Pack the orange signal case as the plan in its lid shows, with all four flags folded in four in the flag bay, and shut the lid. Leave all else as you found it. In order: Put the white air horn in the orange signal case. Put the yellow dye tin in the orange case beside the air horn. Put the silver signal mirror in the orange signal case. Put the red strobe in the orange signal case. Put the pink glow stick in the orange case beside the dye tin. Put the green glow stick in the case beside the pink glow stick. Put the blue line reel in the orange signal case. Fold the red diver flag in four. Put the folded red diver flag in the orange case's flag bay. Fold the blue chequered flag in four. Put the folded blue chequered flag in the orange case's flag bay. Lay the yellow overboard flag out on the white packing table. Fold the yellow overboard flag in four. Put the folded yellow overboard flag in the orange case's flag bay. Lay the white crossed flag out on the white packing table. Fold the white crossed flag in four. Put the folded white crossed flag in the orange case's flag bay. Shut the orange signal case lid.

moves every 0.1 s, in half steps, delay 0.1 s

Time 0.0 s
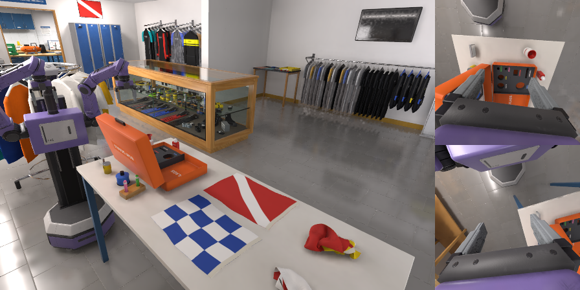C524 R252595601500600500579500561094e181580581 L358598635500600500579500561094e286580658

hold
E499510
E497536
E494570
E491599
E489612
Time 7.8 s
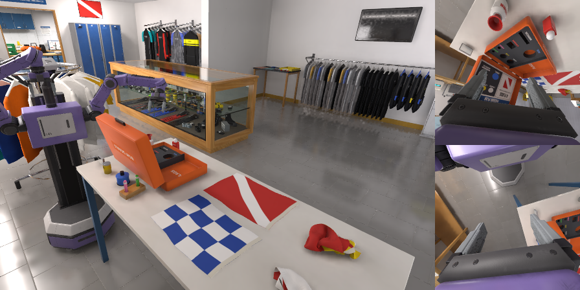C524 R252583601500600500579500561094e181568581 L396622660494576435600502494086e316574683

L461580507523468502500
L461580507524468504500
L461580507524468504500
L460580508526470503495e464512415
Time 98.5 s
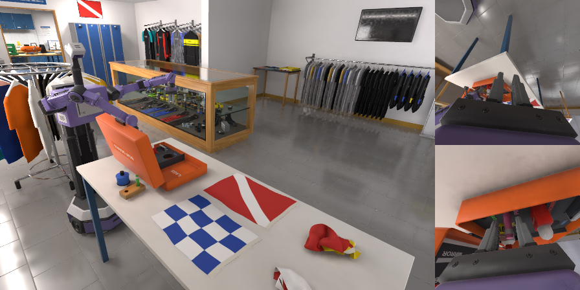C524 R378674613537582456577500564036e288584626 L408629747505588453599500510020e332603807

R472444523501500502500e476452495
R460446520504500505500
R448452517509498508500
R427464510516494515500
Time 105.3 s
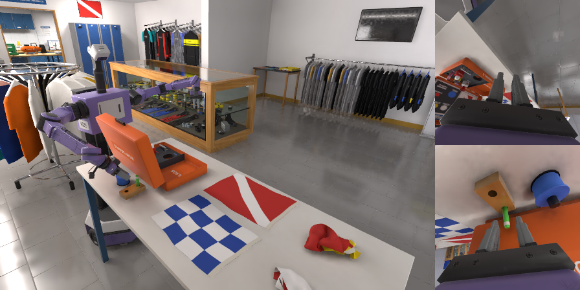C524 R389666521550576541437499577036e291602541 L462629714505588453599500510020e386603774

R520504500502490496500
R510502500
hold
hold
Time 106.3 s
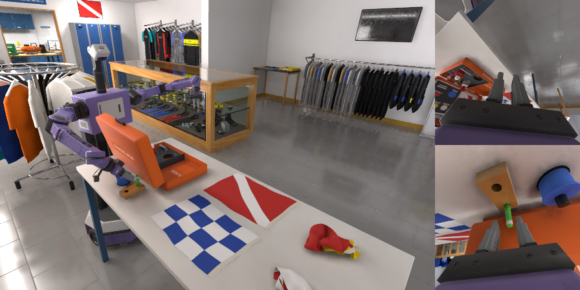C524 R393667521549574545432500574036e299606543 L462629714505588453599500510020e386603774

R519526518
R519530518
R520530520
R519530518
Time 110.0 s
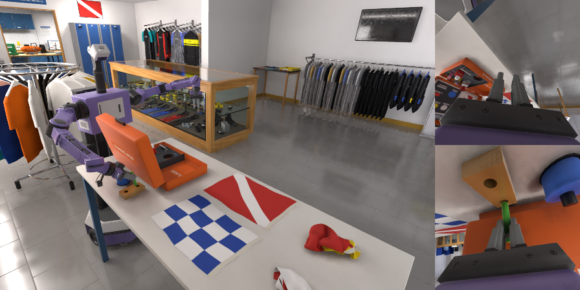C524 R394668524557563553432499574015e298611543 L462629714505588453599500510020e386603774

R448474471501504502500
R446478475499510506500
R448482484497516512500
R450488493495522516500
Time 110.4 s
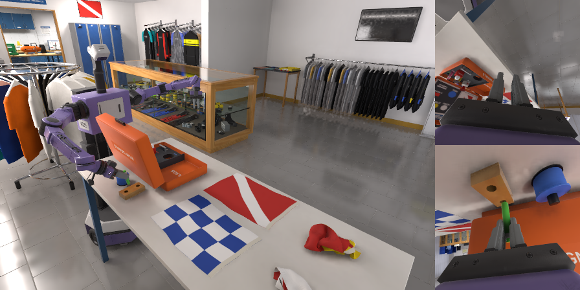C524 R387664520558563552434498576015e291608541 L462629714505588453599500510020e386603774

R451490502494528522500e418472494
R452494506492532523500
R453494510492534526500
R453494510492536526500
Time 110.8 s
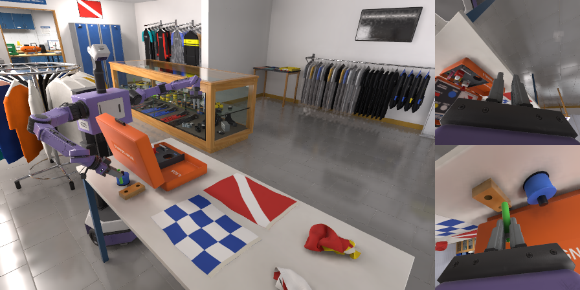C524 R379663520557571541447494585015e279604540 L462629714505588453599500510020e386603774

R454494512492536526500
R454494512494536525500
R451494512492534523500
R451494512494534525500
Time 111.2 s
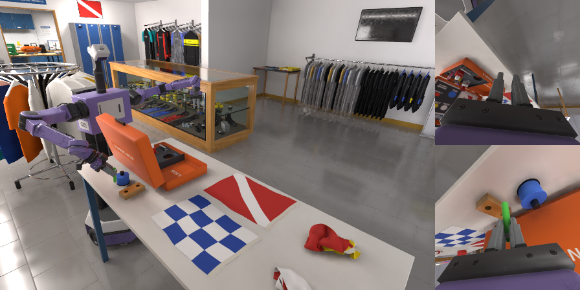C524 R372662521554580527465492593015e269600541 L462629714505588453599500510020e386603774

R451494512492536526500
R451494512492536526500
R450492510492536526500
R450492510492536526500
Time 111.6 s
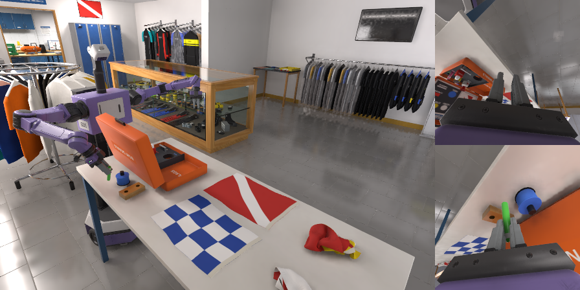C524 R364661523546588514484493599015e261599542 L462629714505588453599500510020e386603774

R448492511492536526500
R448492511492536526500
R453494510494532525500
R457494510494530522500
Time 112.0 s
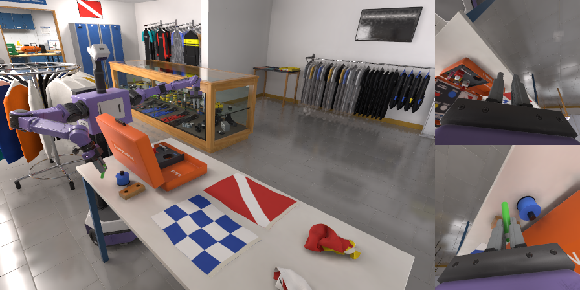C524 R356660525536593502504496600015e256599543 L462629714505588453599500510020e386603774

R468496507496522518500
R476496505497516512500
R485498504499510508500
hold
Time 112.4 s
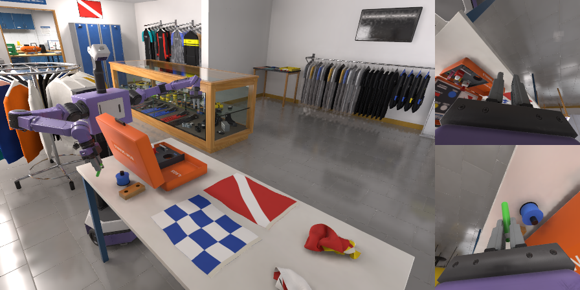C524 R351659526527596496516499599015e254599544 L462629714505588453599500510020e386603774

hold
hold
hold
B499500500
B493500500
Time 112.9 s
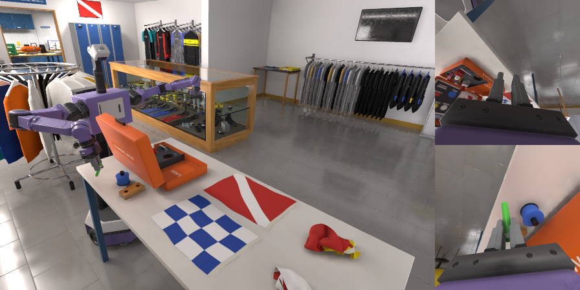C524 R351659526525597496518500598015e254599544 L462629714505588453599500510020e386603774

B481500500
B467500499
B454500499
B444500499
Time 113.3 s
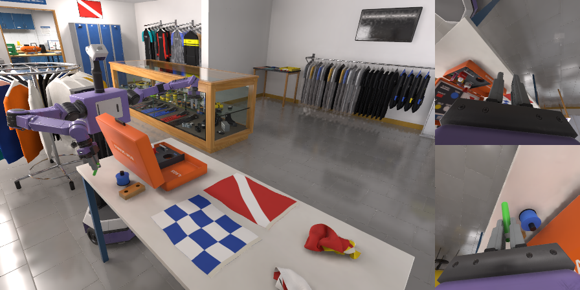C524 R344660530525597496518499598015e249599547 L455630718504588453599501510020e380603777

R495496504499500498500 B437500499
B433500499
B433500499
R500500500 B435500499
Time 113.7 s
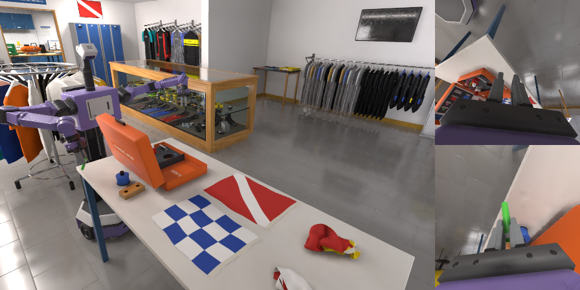C524 R321659544525597495519500598015e228599560 L433629731504588453599500510020e360603790

B441500499
B450500499
B462500499
B475500499
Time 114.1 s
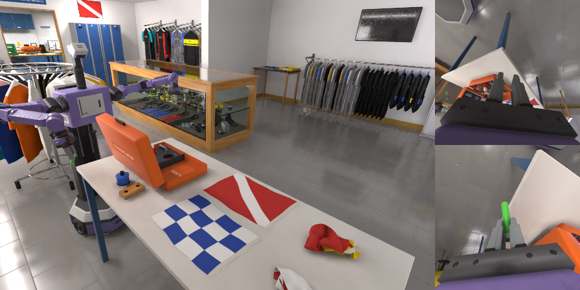C524 R301659556526596495519500598015e207599573 L413629743505588453600500510020e340603802

B489500500
hold
hold
hold
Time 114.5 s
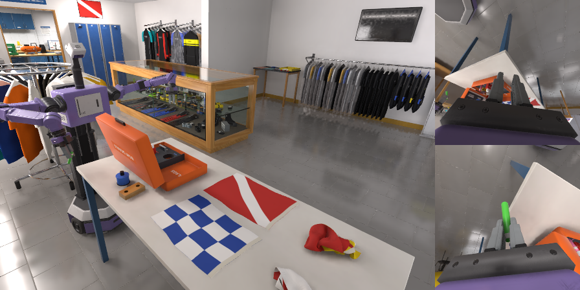C524 R297659558526597495519500598015e201599576 L410629745504588453600500510020e334603805

hold
hold
R504500509500502500500
R512500519500506500500
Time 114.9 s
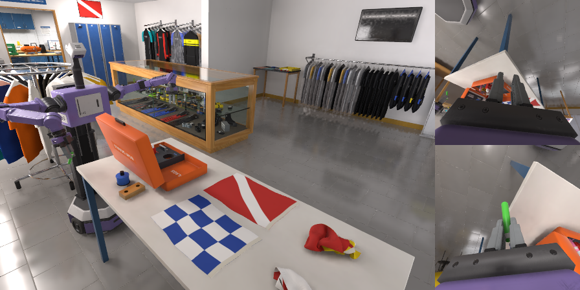C524 R297659558526597495519500598015e201599576 L410629745504588453600500510020e334603805

R522500539500510500500
R532498559500514500500
R542496579500520500500
R550498593500522500500
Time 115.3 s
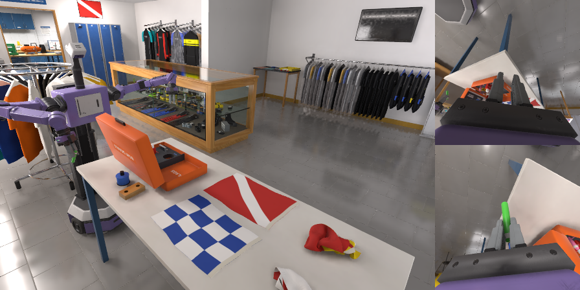C524 R301659563525597494524500597015e203596576 L410629745504588453600500510020e334603805

R556498601500526500500
R559500604502526499500e580434510
R557498605502526499500e589436515
R559498604502528499500e594438522
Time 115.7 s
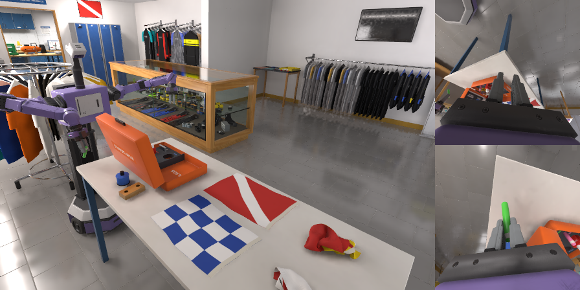C524 R310659578524597490537501593015e214586576 L410629745504588453600500510020e334603805

R563496600500528497500e604436531
R570496595496530495500e610438539
R578494589494530492500e613442550
R584492584493532490500e618448559
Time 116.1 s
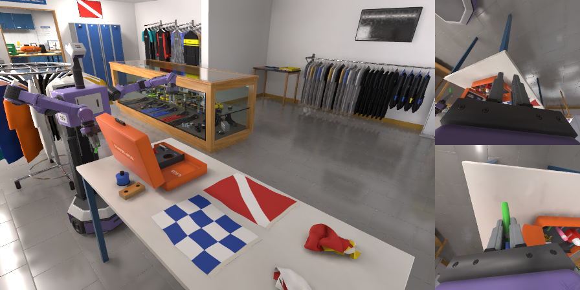C524 R320658593523596485551501586015e229576580 L410629745504588453600500510020e334603805

R590492580493534488500e618454569
R594490574492534486500e618460579
R596490570489536486500e614468587
R596488567488536484500e609476593
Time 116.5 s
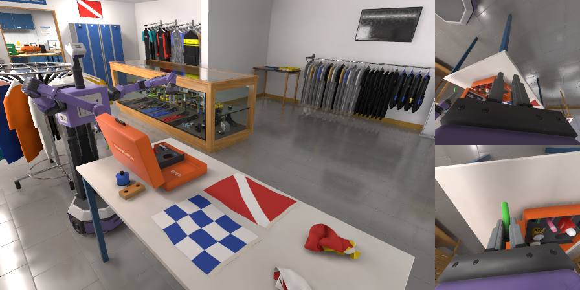C524 R334657605525594477566501575015e248568590 L410629745504588453600500510020e334603805

R594490557486534485500
R591490544485532484500
R587492519481530482500
R583492497477526480500
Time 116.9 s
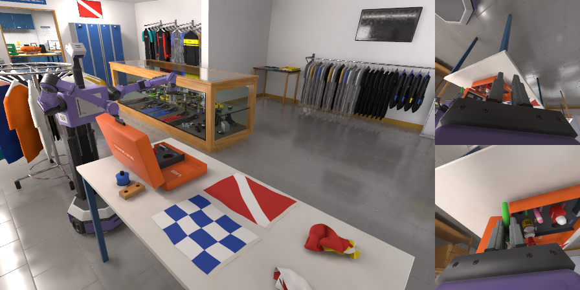C524 R348656614526590465579501562015e264565604 L410629745504588453600500510020e334603805

R579494475473524481500e560516570
R575494463471522479500e556522561
R566500458474520482500e549528548
R557510459478516484500e545532539
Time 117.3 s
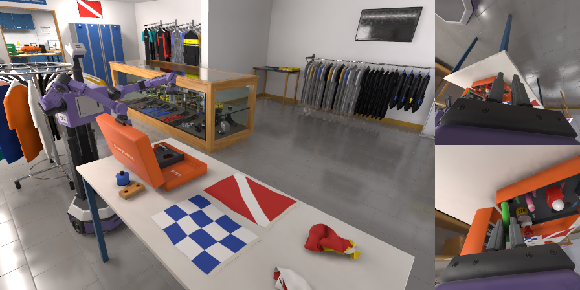C524 R361655611529581450586501551015e275567615 L410629745504588453600500510020e334603805

R542522463484510489500
R529532468488506494500
R516540475
R510542483496502498500
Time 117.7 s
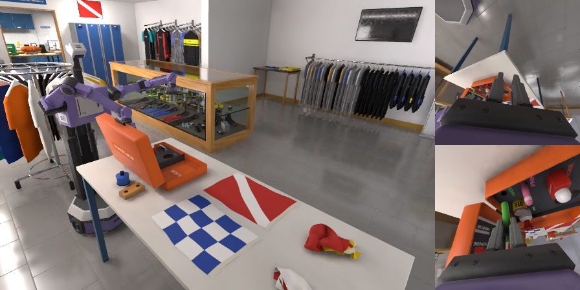C524 R367659606530575441589500545015e281572620 L410629745504588453600500510020e334603805

R504540489
R502534496
R500526497
R500520500
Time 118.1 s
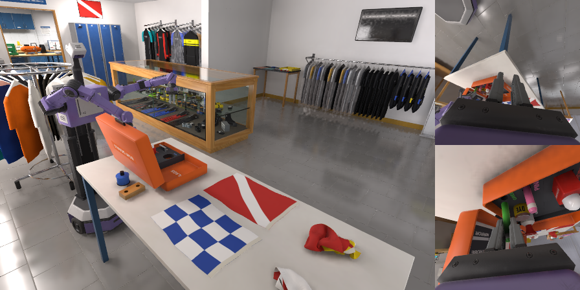C524 R368665604530574440589500545015e284576621 L410629745504588453600500510020e334603805

hold
hold
hold
hold
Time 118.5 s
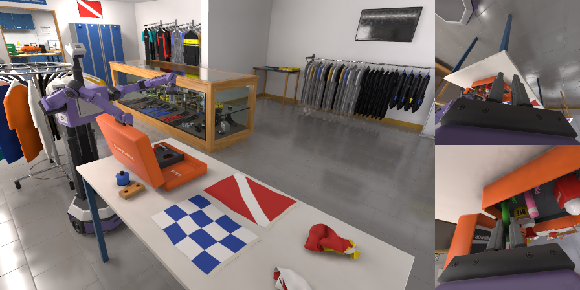C524 R368667604530574440589500545015e285577622 L410629745504588453600500510020e334603805

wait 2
R499500498
hold
R500502497
R502502496
R502504496
R502506496
R502508496e501510492
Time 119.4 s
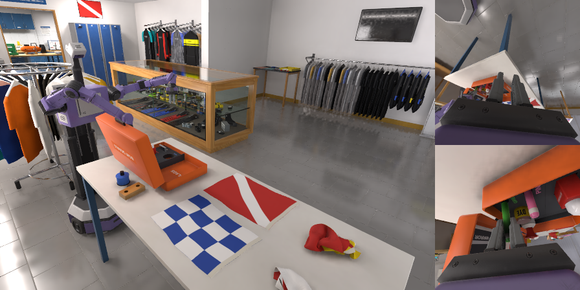C524 R368667603530574440589500545015e285577621 L410629745504588453600500510020e334603805

R502512496
R502514499
R502518499
R500520500
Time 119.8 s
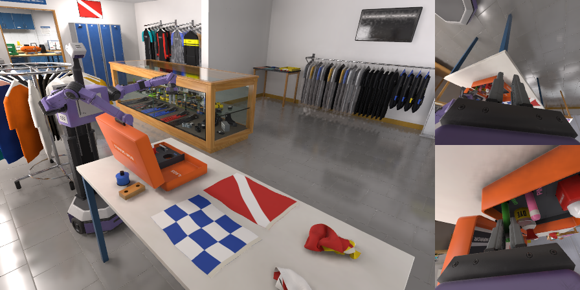C524 R369669603530574440589500545015e286579620 L410629745504588453600500510020e334603805

R500520500
R500520500
R500520500
R498520501
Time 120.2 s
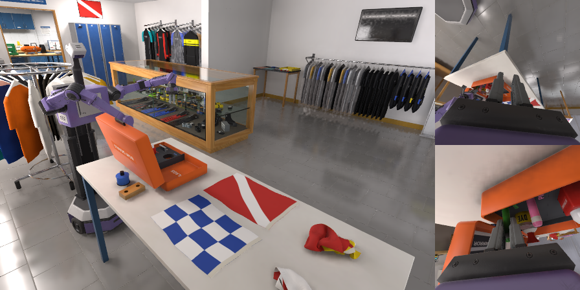C524 R369672603530574440589500545015e287581621 L410629745504588453600500510020e334603805

R498518501
R498514501
hold
R499504498
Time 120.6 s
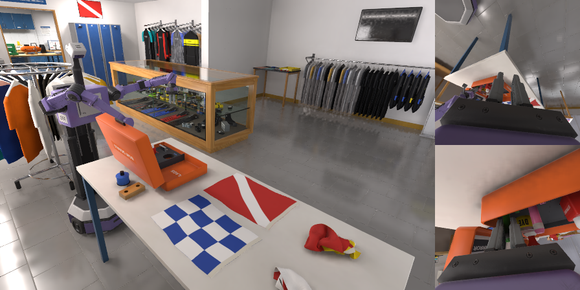C524 R369675603530574440589500545015e288582621 L410629745504588453600500510020e334603805

hold
hold
hold
R500500500
R499500498
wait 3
R499498498500500500515
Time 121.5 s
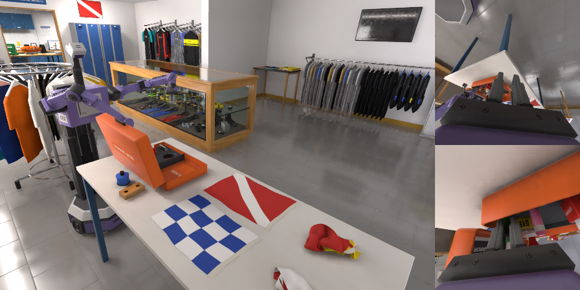C524 R369676603530574440589500545015e288582621 L410629745504588453600500510020e334603805

hold
hold
R500500500
hold
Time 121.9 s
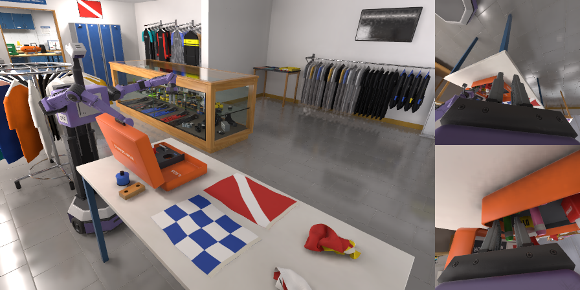C524 R368675603530574440589500545030e288582621 L410629745504588453600500510020e334603805

hold
hold
hold
R498496504
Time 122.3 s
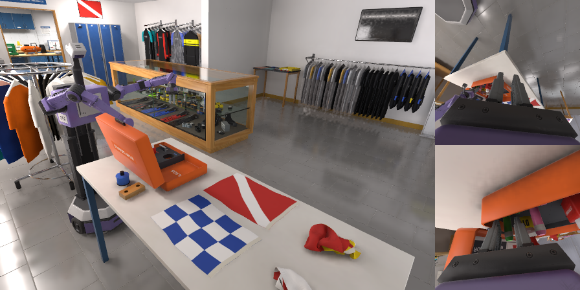C524 R369675603530574440589500545030e288582621 L410629745504588453600500510020e334603805

R496490505
R494482512
R490472517
R487464525e487472502
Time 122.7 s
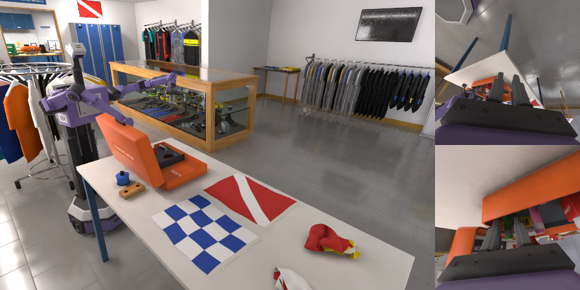C524 R368674603530574440589500545030e287581622 L410629745504588453600500510020e334603805

R485456529
R480456530501498502500
R476456528504498502500
R468462527509494506500
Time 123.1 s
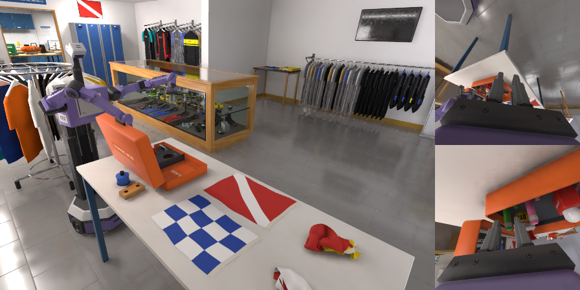C524 R366668607530574440589500545030e285576622 L410629745504588453600500510020e334603805

R458468524514490509500
R446476518521486514500
R439482516526482518500e445470431
R433486511529480521500e440480420
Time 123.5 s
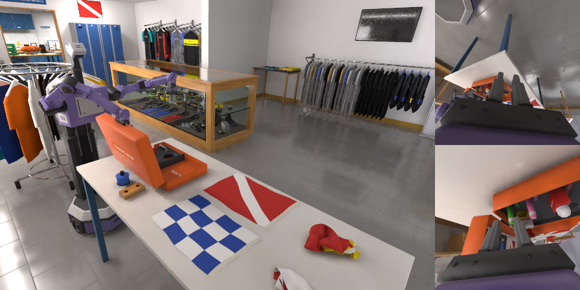C524 R361663612530579446587500549030e280570620 L410629745504588453600500510020e334603805

R430486510531478521500e436488416
R428488504529476521500e432492416
R428488497527474519500
R428492484522470519500
